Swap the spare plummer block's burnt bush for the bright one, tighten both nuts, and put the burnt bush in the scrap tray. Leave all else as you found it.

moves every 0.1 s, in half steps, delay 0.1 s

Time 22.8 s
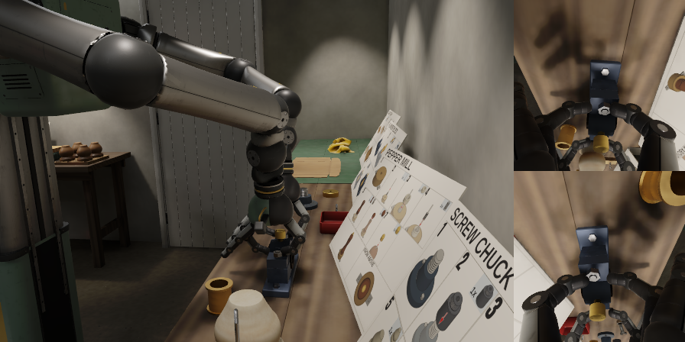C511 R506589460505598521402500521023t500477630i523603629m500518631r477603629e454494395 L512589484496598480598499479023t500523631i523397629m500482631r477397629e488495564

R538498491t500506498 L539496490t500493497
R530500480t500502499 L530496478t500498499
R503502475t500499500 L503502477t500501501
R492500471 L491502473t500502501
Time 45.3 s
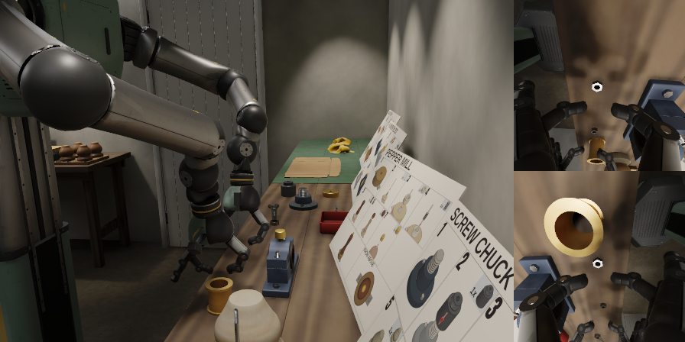C511 R477594453516598515403513521030t500475628i523597633m500523631r477597633e439498378 L489593491496597477598499479032t500525628i523402633m500476630r477402633e482500577

R544442455485504473500i500505496r500505496 L531420465492500503500i500495496r500495496
R563452456488502476500 L538430459490500503500
R576456459489502478500 L548440450488500502500
R579464463491502484500 L553462442486500503500
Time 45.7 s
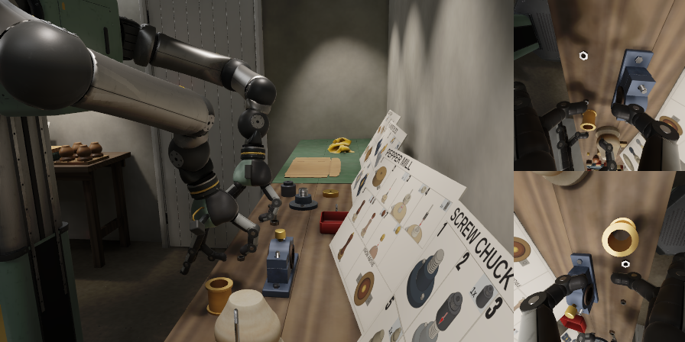C511 R488584445533594507407531521030t500475629i523602630m500523631r477602630e438493374 L496578483494596471598499479032t500526629i523398630m500476630r477397629e485494575

R576468466493502484500 L557484439483500504500e513494458
R562476473494502487500 L550504445486500503500
R547480480496502490500 L539518455487500501500
R523490492498500495500 L521528474
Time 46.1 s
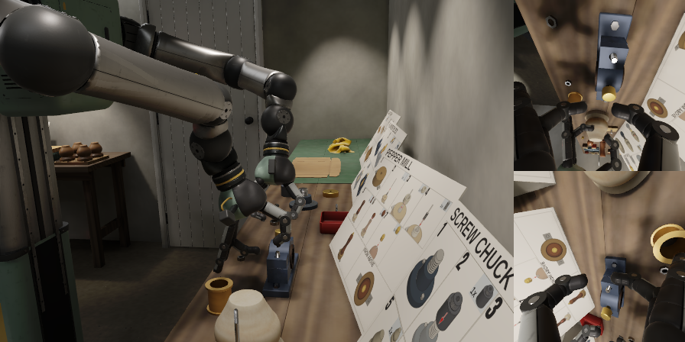C511 R505577437543590501412542521030t500475629i523602630m500523631r477602630e439488374 L509577469491591460598500479032t500526629i523398630m500476630r477397629e488494564

R505496498 L508530490496500499500
L501530498
L499526502
L497516503
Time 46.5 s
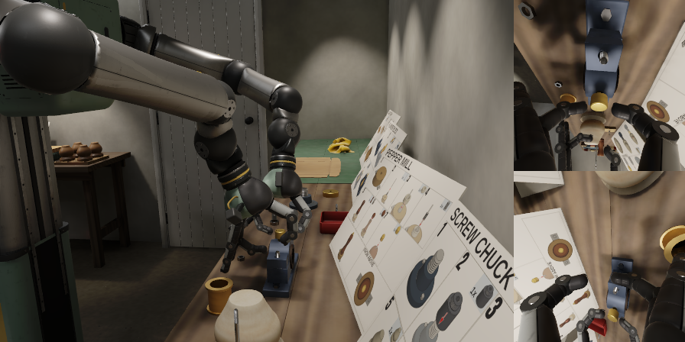C511 R506577437544590501412543520030t500475629i523602630m500523631r477602630e439488374 L510584467491591459598500479032t500526629i523398630m500476630r477397629e487497562

L499506502
hold
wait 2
Rt500499503m500502502
Rt500489510m500513510
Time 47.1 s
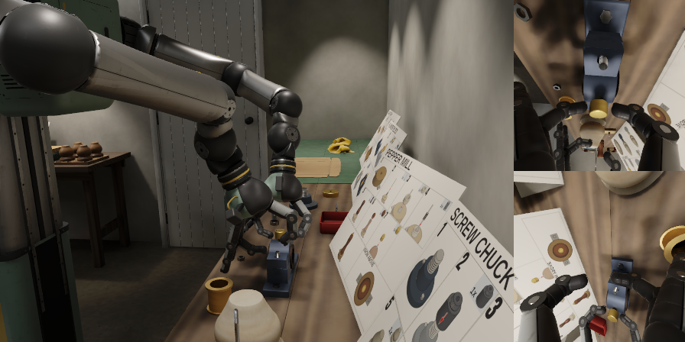C511 R506577437544590501412542520030t500475629i523602630m500523631r477602630e439488374 L510585467492591459598499479032t500526629i523398630m500476630r477397629e487497562

Rt500472517m500531516
Rt500459514m500539513
Rt500461507m500533506
Rt500474500m500519501
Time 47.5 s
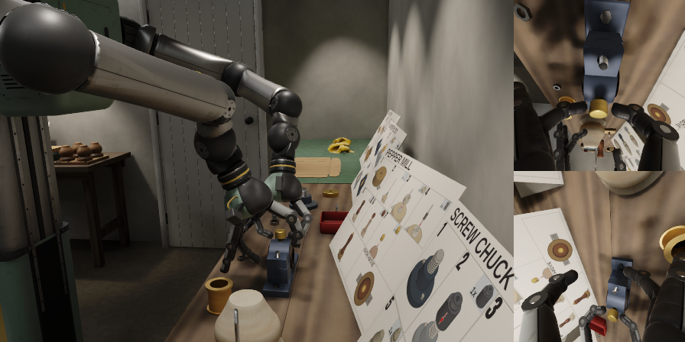C511 R506577437544590501412542520096t500444647i523602630m500558648r477602630e439488374 L510585467492591459598500479032t500526629i523398630m500476630r477397629e487497562

Rt500487498m500511499
hold
Rm500503499
Rt500503500m500497500 Lt500496500m500503500
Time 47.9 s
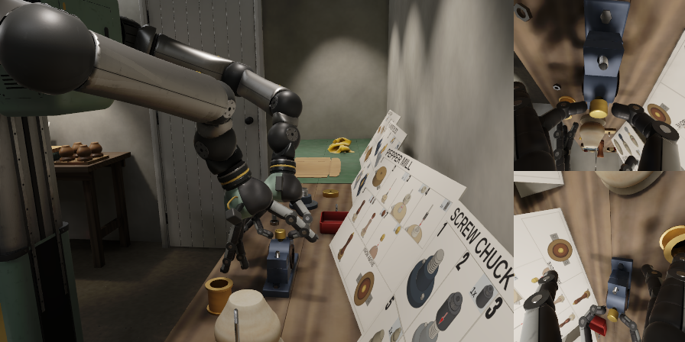C511 R506577437544590501412542520126t500425645i523602630m500573647r477602630e439488374 L510585467492591459598500479032t500526629i523398630m500476630r477397629e487497562

Rt500506500m500493500 Lt500495500m500505500
Rt500509500m500490500
Rt500510499m500490499 Lt500497500m500505500
Rt500509499m500490499 Lt500497500m500505500
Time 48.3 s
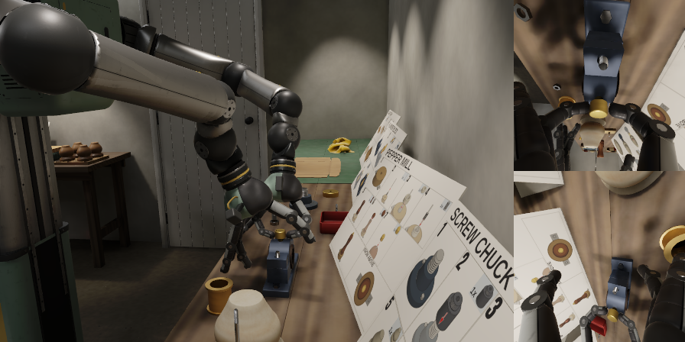C511 R506577437544590501412542520110t500434646i523602630m500562647r477602630e439488374 L510585467492591459598500479023t500521629i523398630m500480631r477397629e487497562

Rt500508499m500490499 L497498501m500499500
Rt500506500m500489500 Lt500497500m500499500
Rt500506500m500489500 Lt500499499m500505498
Rt500507500m500489501 Lt500494496i500502502m500514493r500505504
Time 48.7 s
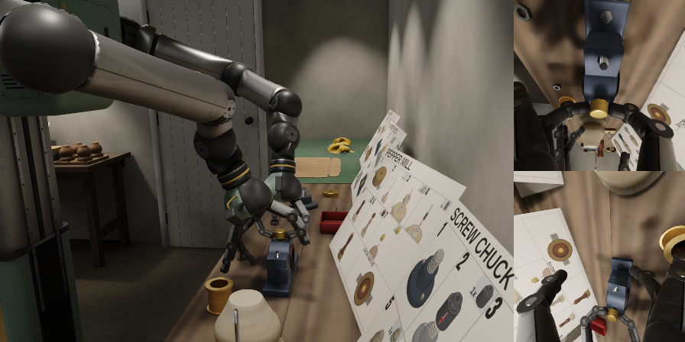C511 R506577437544590501412542520092t500442645i523602630m500551646r477602630e439488374 L510585467492591459598499479022t500519629i523398630m500480631r477397629e487497562

Rt500508499m500494500 Lt500490493i500505505m500521488r500506505
Rt500509500m500495500 Lt500489493i500508506m500521487r500506505
Rt500509500m500497500 Lt500488493i500507506m500521488r500506505
Rt500506500m500499500 Lt500488494i500506505r500506505
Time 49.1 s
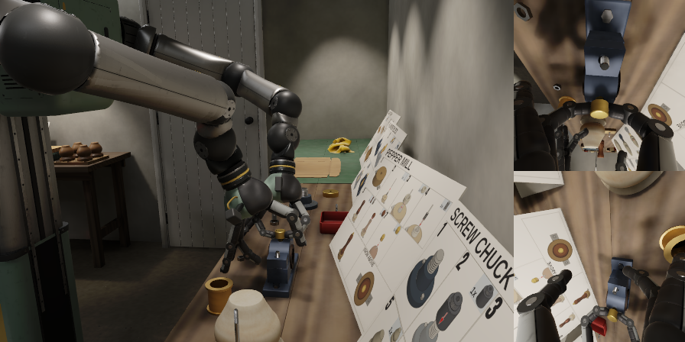C511 R506577437544590501412542521075t500450645i523602630m500543647r477602630e439488374 L510585467492591459598500479017t500518628i523404635m500484630r477403634e487498562

Rt500503500i500499500m500489499r500499500 Li500507504r500507505
Rt500498500i500500499m500499500r500501499 Lr500507504
Rt500501500i500501499r500501499 Li500503502r500506504
Rt500504500 Lr500507504
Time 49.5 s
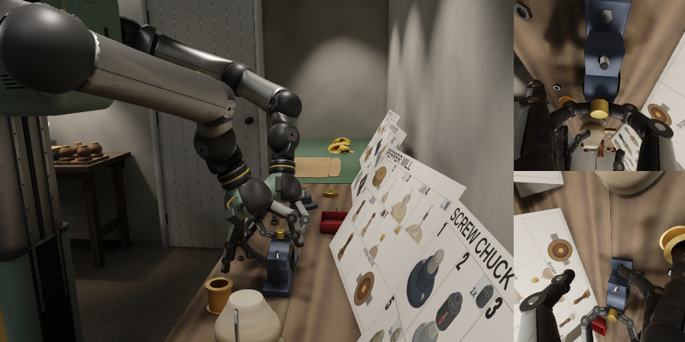C511 R506577437544590501412542520067t500453645i523601630m500538646r477602629e439488374 L510585467492591459598500479017t500518628i523414642m500484630r477412640e487498562

Rt500501500m500501500
Rt500508500i500497503m500487499r500497503
Rt500501500i500499500m500501500r500499500 Lr500503501
Rt500502500
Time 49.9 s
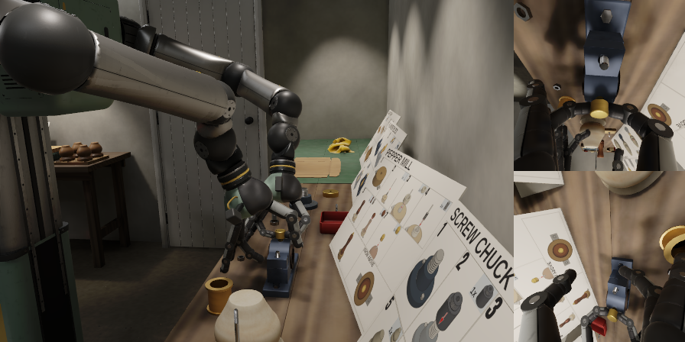C511 R506577437544590501412542520059t500458645i523601630m500534646r477602630e439488374 L510585467492591459598500479017t500518628i523414642m500484630r477418643e487497562

Ri500501499r500501499 Lr500503501
Ri500502499r500502498 L499488502r500504502
L499474502
Rr500504496 L497460501
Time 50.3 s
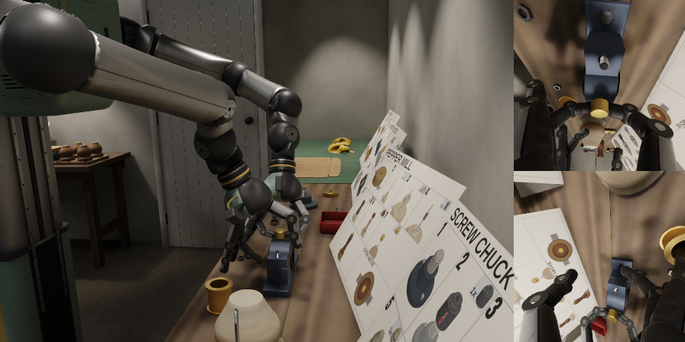C511 R506577437543590501412542520066t500457645i523603629m500541647r477599633e439488374 L510584468491591459598500479017t500518629i523413642m500484631r477422645e487497562

R497496503r500504496 L497452501
R497496512503500503500 L499448504
R500498528510498508500 L501450509
R506500545516496513500 L513456527
